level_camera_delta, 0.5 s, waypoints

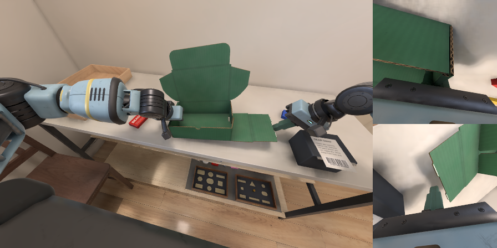R 345 362 308, -32 89 33, -84 -43 34, 0. L -42 397 388, 27 81 52, -96 19 20, 9. Base. Camera 428, 0 74 67, 100 0 0

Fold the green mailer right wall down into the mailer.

R460460510506499526500 L500500500500500501491 B500500500
